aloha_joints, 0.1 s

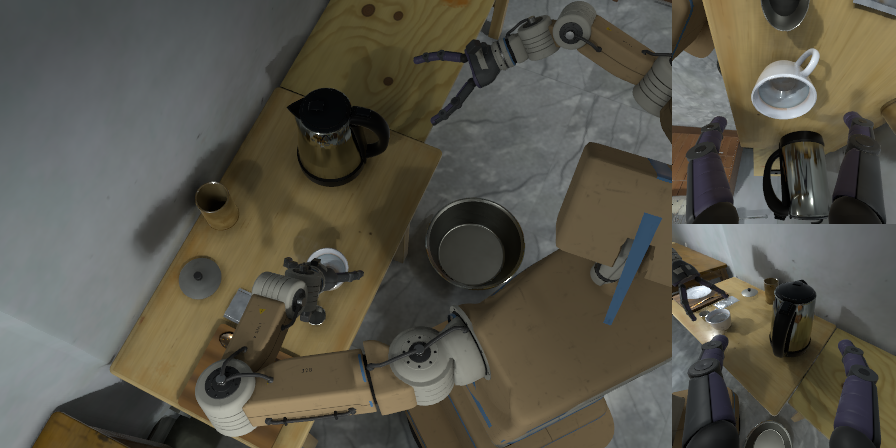R joints 71 21 -59 62 -53 17 137, 556 -18 269, 22 88 -42, 97 -24 0, 126, tips 0 -74 146, 0 74 147. L joints 77 77 -100 126 -42 -19 0, 353 328 109, 37 -28 -88, 60 80 0, 126, tips 0 78 144, 0 -76 145. Torso joints 479. Base. Camera -113 408 1513, 36 -10 -93, -42 -90 -7
[1.348, 1.352, -1.751, 2.194, -0.737, -0.326, -0.005, 1.00, 0.000, 0.078, 0.144, 0.000, -0.076, 0.145, 1.247, 0.369, -1.036, 1.080, -0.918, 0.304, 2.399, 1.00, 0.000, -0.074, 0.146, 0.000, 0.074, 0.147, 0.479, 0.000, 0.000, 0.000]

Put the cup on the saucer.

[1.252, 1.298, -1.783, 2.114, -0.610, -0.360, -0.086, 0.96, 0.000, 0.071, 0.146, 0.000, -0.065, 0.146, 1.246, 0.369, -1.036, 1.081, -0.918, 0.304, 2.399, 1.00, 0.000, -0.074, 0.146, 0.000, 0.074, 0.147, 0.479, 0.000, 0.000, 0.000]
